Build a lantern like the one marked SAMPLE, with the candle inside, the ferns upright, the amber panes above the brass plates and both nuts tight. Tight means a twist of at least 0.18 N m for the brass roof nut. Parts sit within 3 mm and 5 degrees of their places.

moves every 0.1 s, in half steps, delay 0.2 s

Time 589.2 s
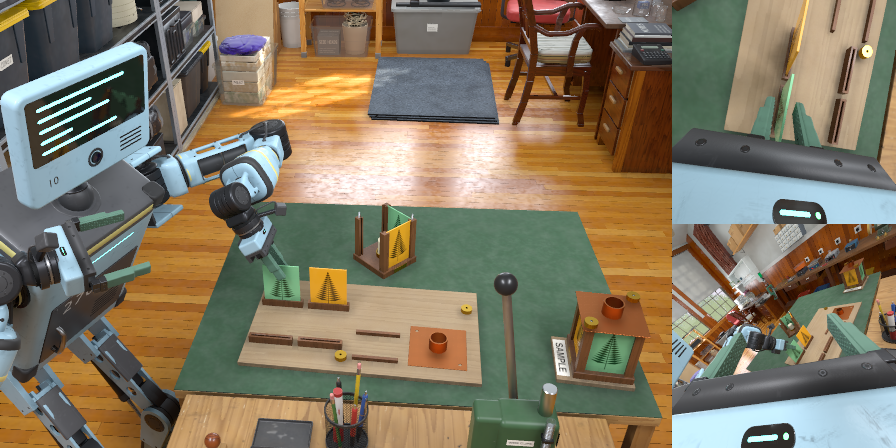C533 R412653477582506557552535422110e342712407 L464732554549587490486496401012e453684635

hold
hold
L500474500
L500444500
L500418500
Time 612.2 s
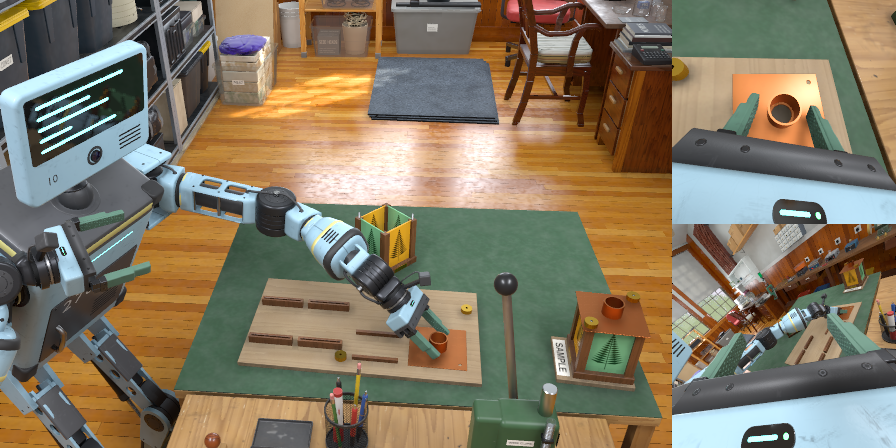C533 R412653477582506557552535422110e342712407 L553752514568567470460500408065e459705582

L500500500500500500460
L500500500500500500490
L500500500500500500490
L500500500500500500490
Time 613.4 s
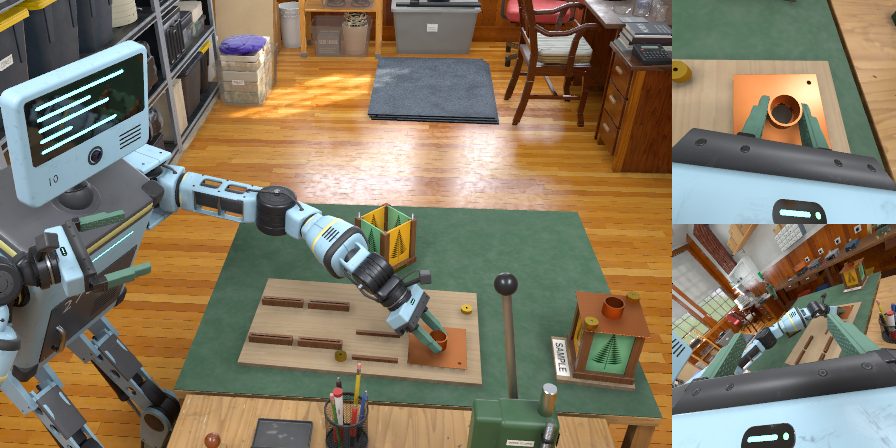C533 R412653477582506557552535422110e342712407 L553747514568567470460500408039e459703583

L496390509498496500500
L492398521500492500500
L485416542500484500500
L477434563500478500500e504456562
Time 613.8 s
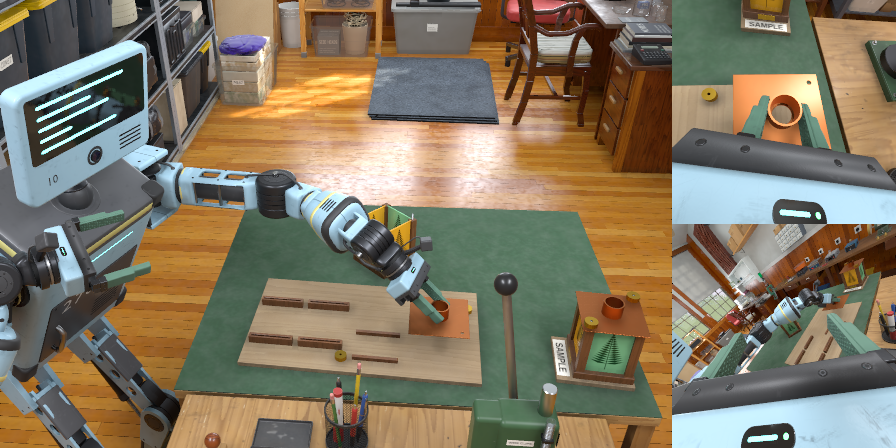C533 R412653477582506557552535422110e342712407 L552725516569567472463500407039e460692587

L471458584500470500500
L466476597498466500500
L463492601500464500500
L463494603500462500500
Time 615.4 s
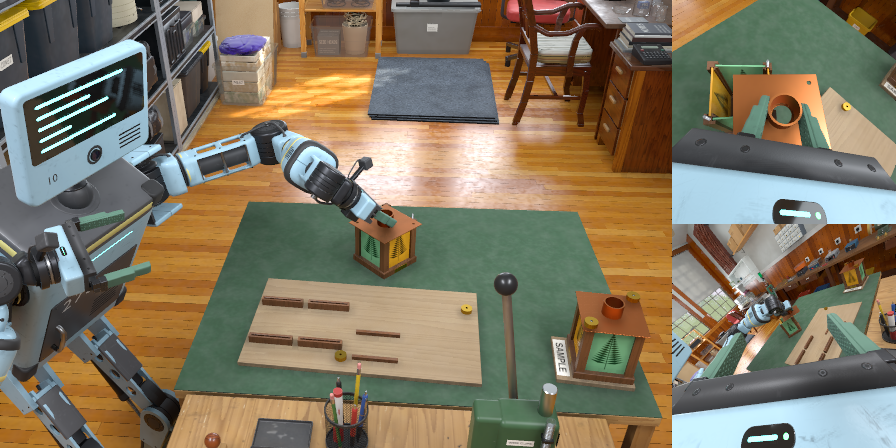C533 R412653477582506557552535422110e341712407 L527713582567567532542500409039e454684632

L500498502
L500498518
L502500539
L504500552
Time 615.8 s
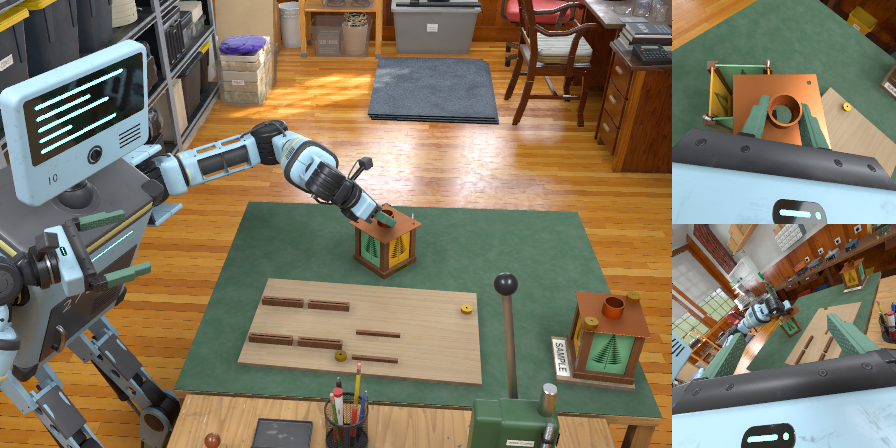C533 R412653476582506557552535422110e341712407 L527713583567567532542500409039e453684633

L503502556500502500500
L503502556
L503500554
L504498542
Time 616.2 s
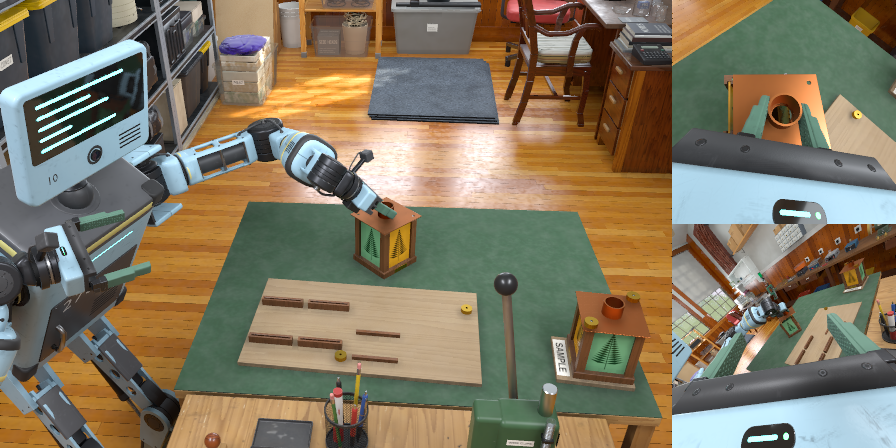C533 R412653477582506557552535422110e342712407 L528714595568567531542500409039e449686642

L502500533
L501510516
L501518504
L500514500
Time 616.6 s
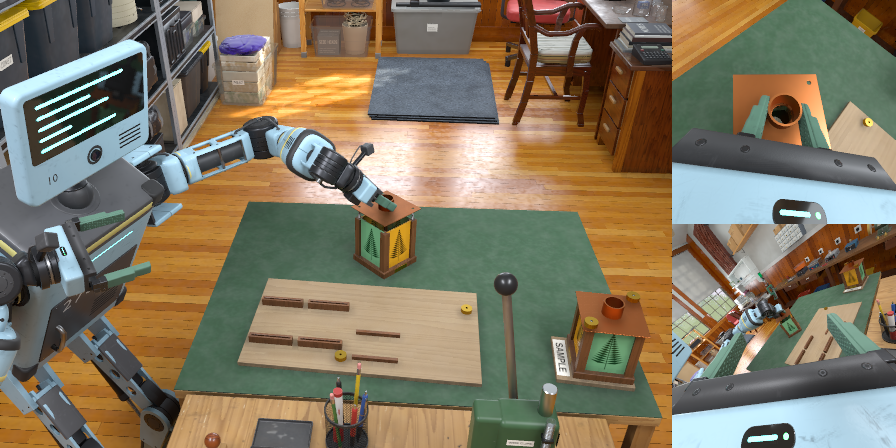C533 R412653477582506557552535422110e342712407 L529715602568567531541500409039e446687647

hold
hold
hold
hold
L498500500
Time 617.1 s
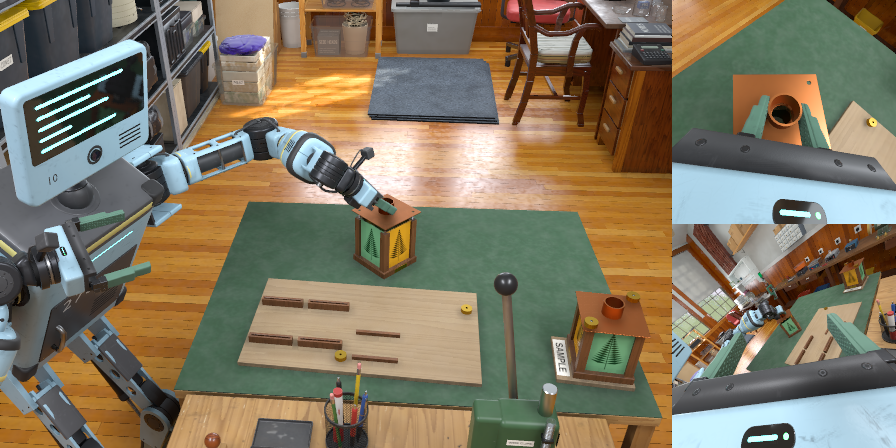C533 R412653477582506557552535422110e342712407 L529717603568567531542500409039e446688647

L498504500
L498508500
L500508500
L500508500
L498510500
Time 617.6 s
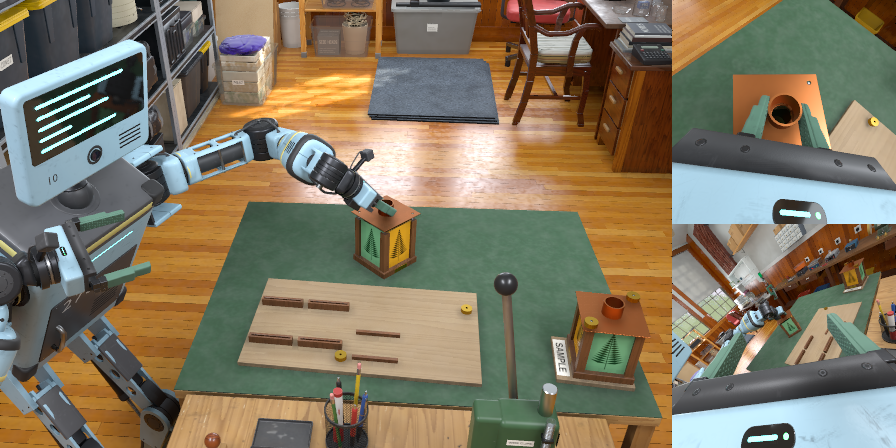C533 R412653477582506557552535422110e342712407 L529718603568567531542500409039e446689647

L498510500
L500508500
L500510500
L498508500
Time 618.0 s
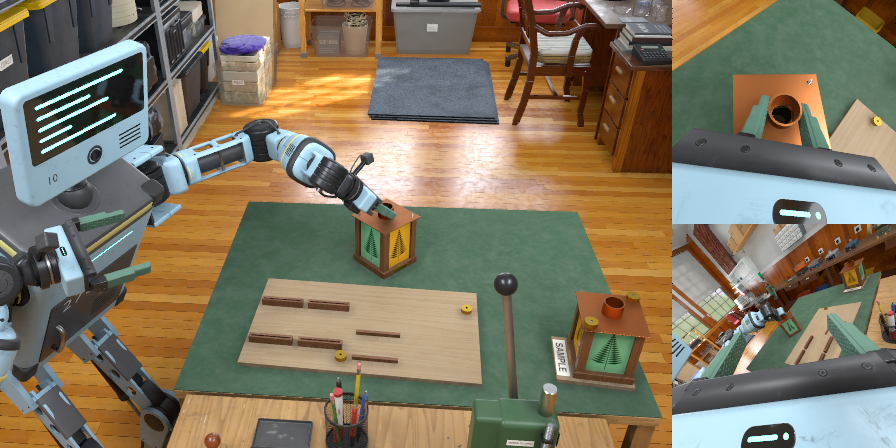C533 R412653477582506557552535422110e342712407 L529721603568567531542500409039e446689647

Le500494502
hold
hold
hold
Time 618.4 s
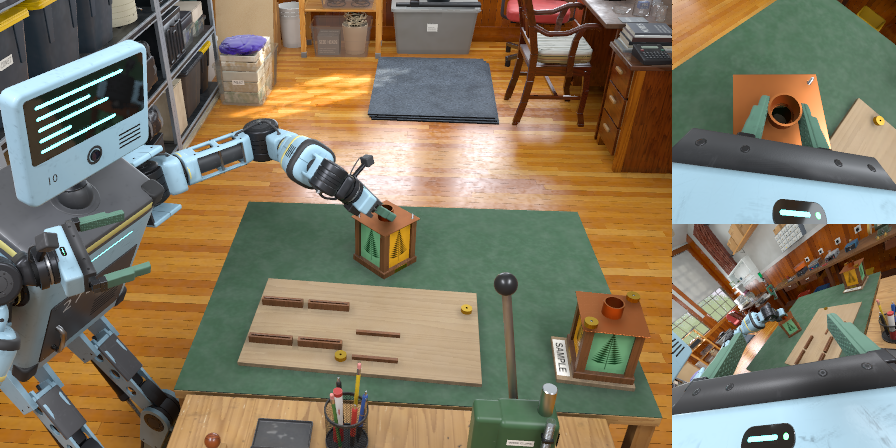C533 R412653477582506557552535422110e342712407 L528722603568567531542500409039e446689647

L500498500500500500500
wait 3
L500500500500500500517
hold
L500502500498500498500
hold
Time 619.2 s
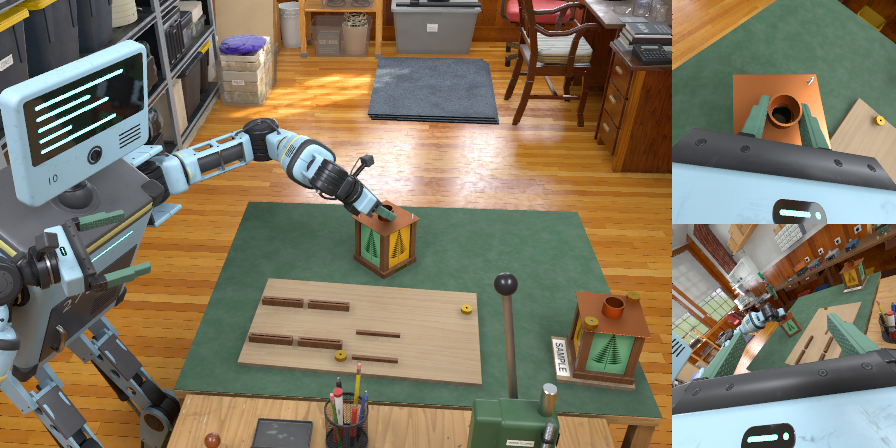C533 R412653477582506557552535422110e342712407 L528722603568567531542500409054e446689647

L500502500500500500500
hold
hold
hold
L494472499
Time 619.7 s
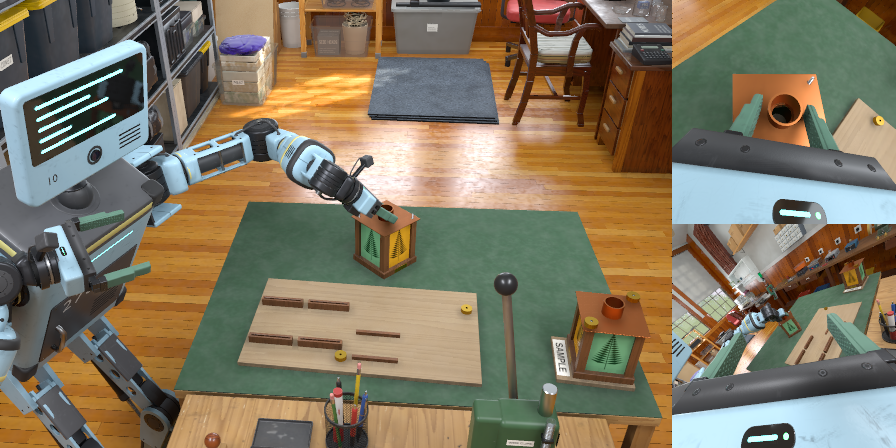C533 R412653477582506557552535422110e342712407 L528722602568567531542500409056e446689648

L489444494500500500485
L482428486500502502500
L480430476501506506500
L480450457502512511500
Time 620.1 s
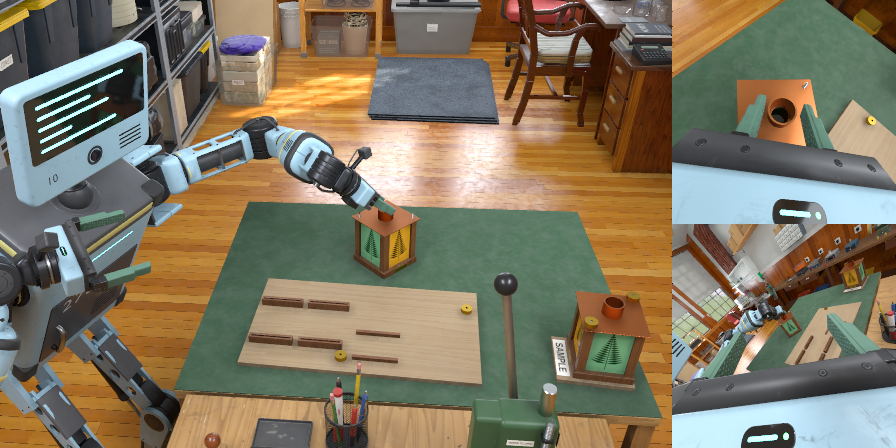C533 R412653477582506557552535422110e342712407 L526712601568567530541500409041e446686647

L480476439503518515500
L478494424502524519500e517478465
L477500414504528523500
L475504409503530525500
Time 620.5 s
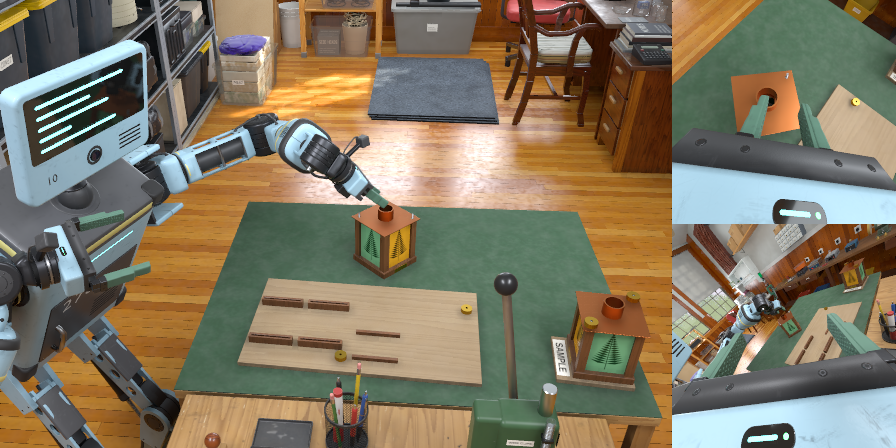C533 R412653477582506557552535422110e342712407 L522705589564574523528505404041e449682641

L473504409503530525500
L473504411504530523500
L473504411504530523500
L473504409504530523500
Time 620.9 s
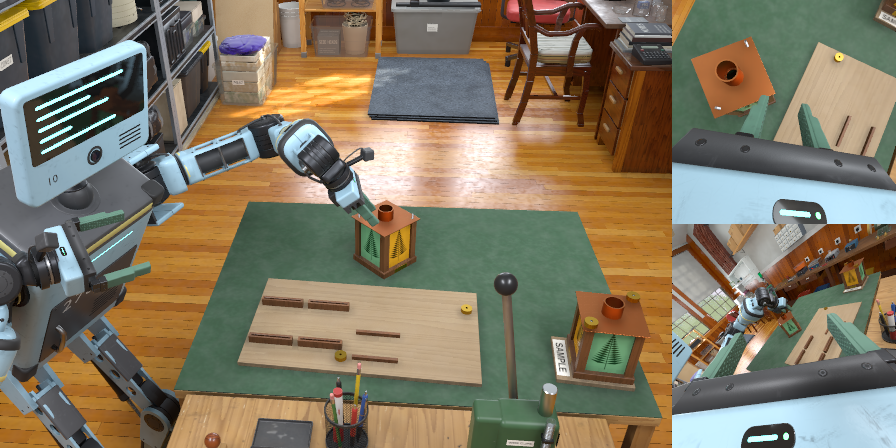C533 R412653477582506557551535422110e342712407 L516706569553584512505511401041e454679629

L473504411503530525500e516482432
L471502411503530525500
L471502411504528523500
L471504411504528523500
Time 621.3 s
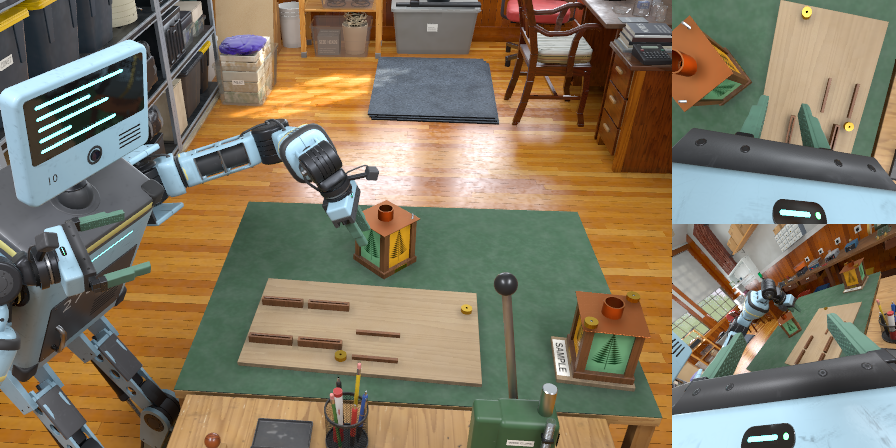C533 R412653477582506557552535422110e341712407 L510706549538592504480512403041e458675615

L473502413504530523500
L473502413504530523500
L471502413504530523500
L472506417504528523500
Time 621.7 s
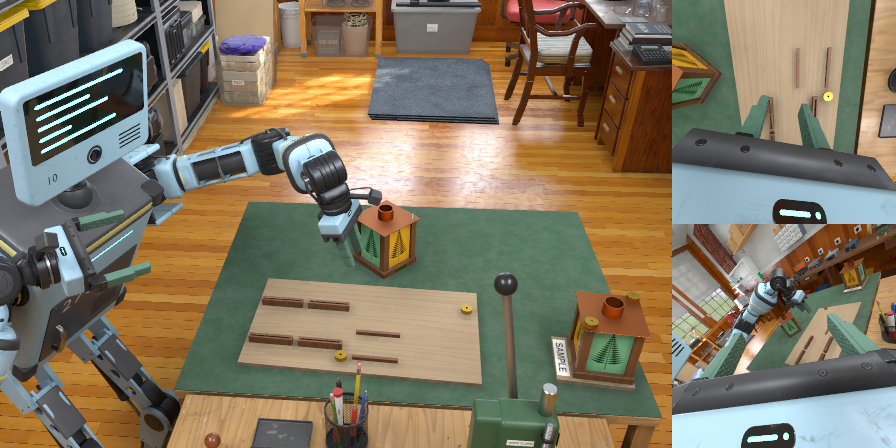C533 R412653477582506557551535422110e341712407 L504707530522598500457509410041e459675596

L473514419504528523500
L477536432502524519500
L482558445501518515500
L491582465500512508500
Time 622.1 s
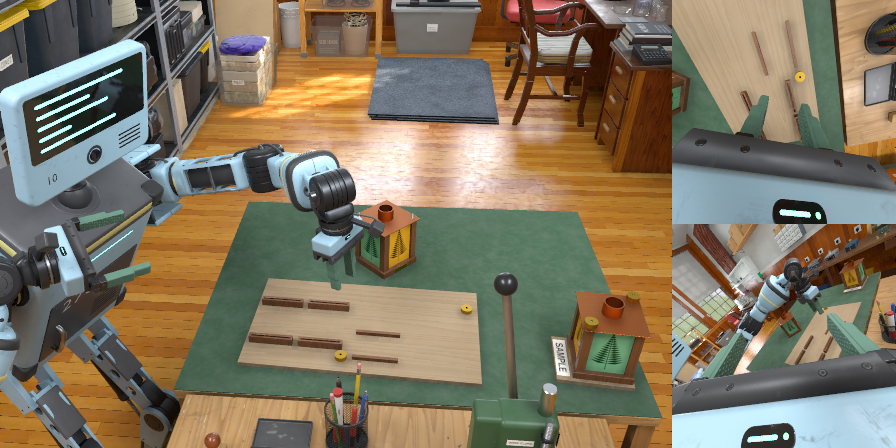C533 R412653476582506557551535422110e341712407 L498711513504600499438502421041e455676575

L496598481499506504500
L499602494
L500590500500500500500
L500568500
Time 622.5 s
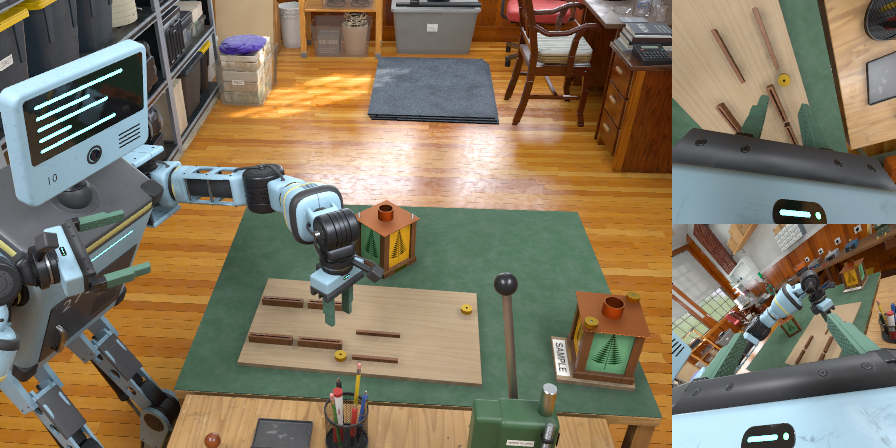C533 R412653477582506557551535422110e341712407 L497731507500600500434500425041e456686572

L500548500
L500526500
hold
hold
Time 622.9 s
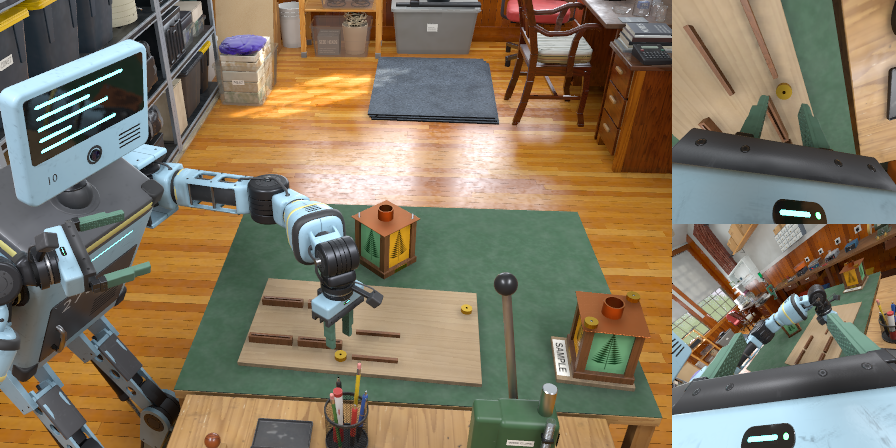C533 R412653477582506557552535422110e341712407 L497742508500600500434500425041e457692574

hold
L502516500
L502534500
L502544500500498500500
L500540500
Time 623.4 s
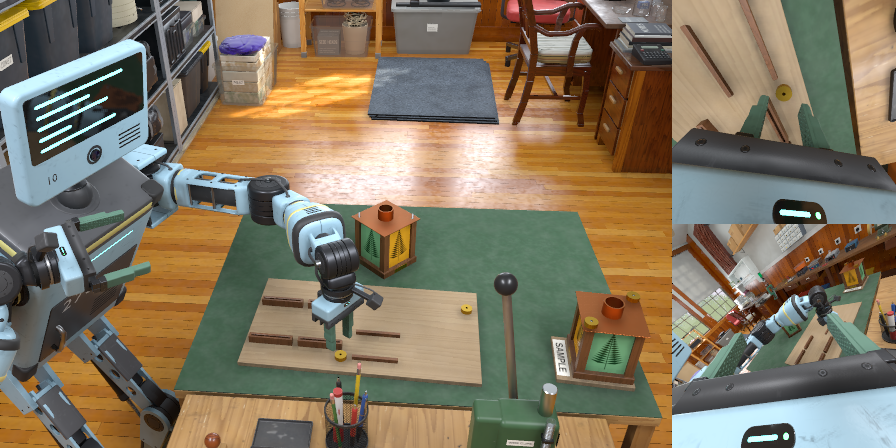C533 R412653477582506557552535422110e341712407 L497745508500600500434500425041e457694574

L500534500
L500524500
L500514500
hold
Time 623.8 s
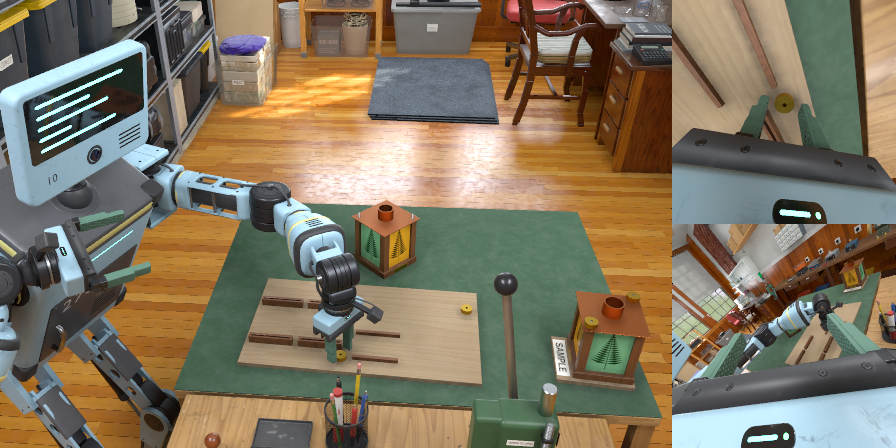C533 R412653477582506557552535422110e341712407 L497753508500600500435500424041e457698574

hold
L500498500500500500460
hold
hold
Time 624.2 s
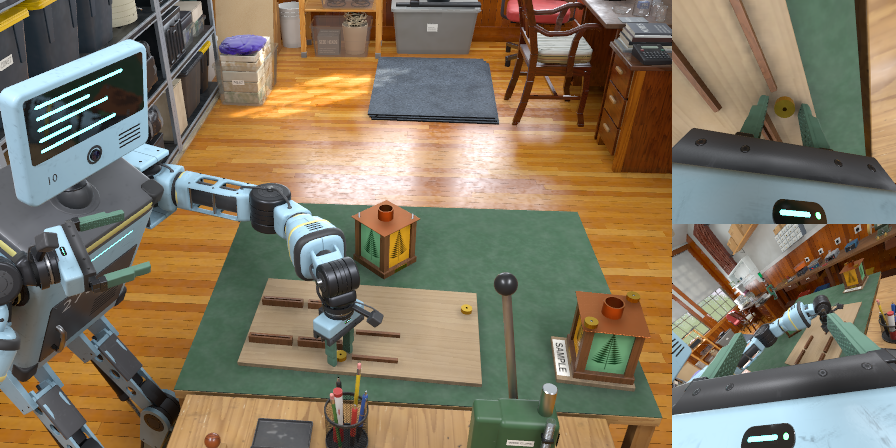C533 R412653477582506557552535422110e341712407 L497754508500600500435500424036e457698574

hold
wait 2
L500476500
L500446500
L500420500
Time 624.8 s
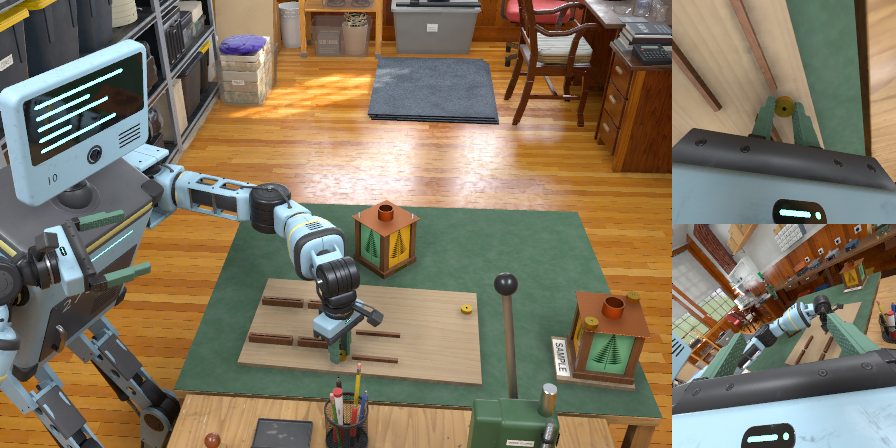C533 R412653477582506557552535422110e341712407 L497753508500600500435500424024e457697574

L500408502
L499404514502496500500
L500412531502490500500
L503432554500484500500
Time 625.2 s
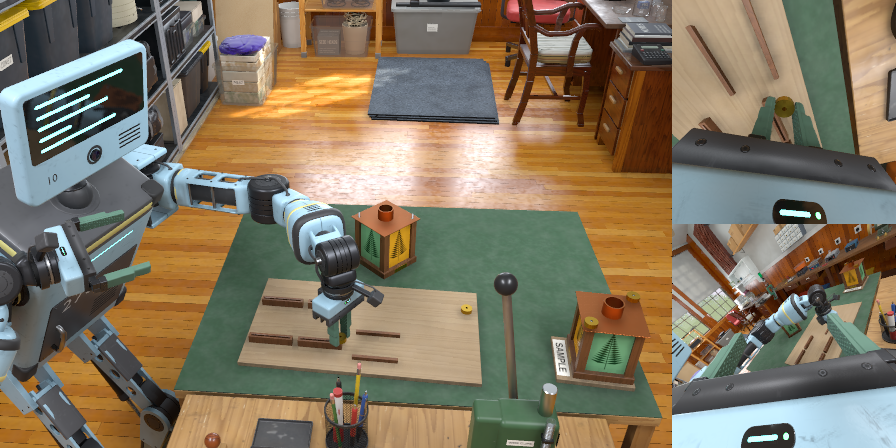C533 R412653477582506557552535422110e341712407 L497736508500600500435500424024e457687574

L505452575500476500500
L508472591500472502500
L509484600500468502500
L508492604500468500500
